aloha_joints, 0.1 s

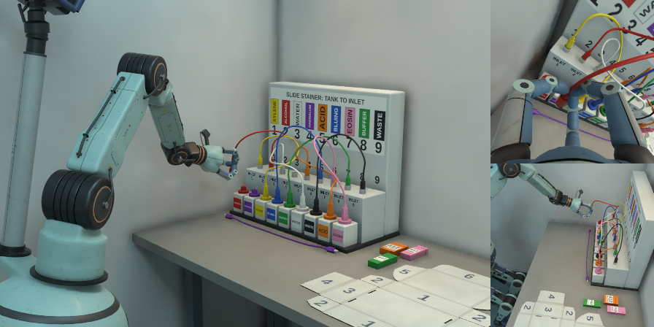R joints -33 32 98 50 -43 50, 645 294 187, 94 3 -33, 5 -100 5, 1, tips 0 -13 131, 3 2 131, -7 5 131. Torso joints 150. Base. Camera -595 -1218 610, 63 75 -21, 76 -65 0
[-0.584, 0.562, 1.709, 0.881, -0.747, 0.873, 0.00, 0.000, -0.013, 0.131, 0.003, 0.002, 0.131, -0.007, 0.005, 0.131, 0.150, 0.000, 0.000, 0.000]

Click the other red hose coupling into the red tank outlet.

[-0.593, 0.674, 1.575, 0.861, -0.802, 0.923, 0.07, 0.000, 0.003, 0.119, -0.019, -0.011, 0.109, 0.012, -0.007, 0.112, 0.150, 0.000, 0.000, 0.000]
